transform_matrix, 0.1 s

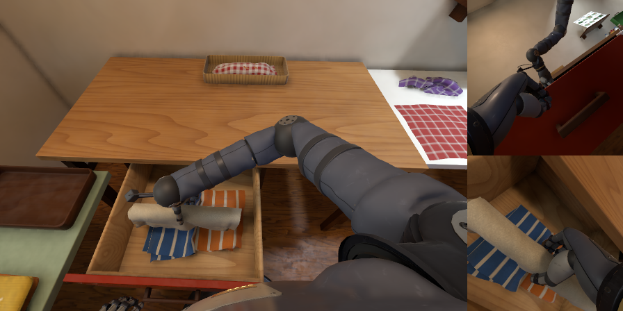R 407 59 758, -30 7 -95, 92 -23 -31, 46, tips 17 3 124, 21 65 126, 4 64 126, -13 63 122, -28 86 109. L 182 209 782, 56 -55 -61, -43 43 -79, 0, tips 15 -43 124, 21 -53 125, 4 -51 125, -12 -51 121, -27 -53 109. Base. Head -18 54. Camera 120 -22 1406, 56 -18 -81, -31 -95 0
right matrix: 0.243 0.923 -0.297 0.407 0.970 -0.233 0.070 0.059 -0.004 -0.305 -0.952 0.758; gripper: 0.046; thumb: 0.017 0.003 0.124; index: 0.021 0.065 0.126; middle: 0.004 0.064 0.126; ring: -0.013 0.063 0.122; little: -0.028 0.086 0.109
left matrix: -0.704 -0.433 0.563 0.182 -0.710 0.434 -0.554 0.209 -0.005 -0.790 -0.613 0.782; gripper: 0.000; thumb: 0.015 -0.043 0.124; index: 0.021 -0.053 0.125; middle: 0.004 -0.051 0.125; ring: -0.012 -0.051 0.121; little: -0.027 -0.053 0.109
base: 0.000 0.000 0.000
head: -0.314 0.943

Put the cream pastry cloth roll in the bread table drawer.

right gripper: 0.031; thumb: 0.017 0.034 0.121; index: 0.021 0.050 0.121; middle: 0.004 0.054 0.122; ring: -0.013 0.058 0.121; little: -0.027 0.087 0.109
left matrix: -0.704 -0.433 0.563 0.181 -0.710 0.435 -0.554 0.209 -0.005 -0.790 -0.613 0.782; thumb: 0.016 -0.046 0.122; index: 0.021 -0.050 0.124
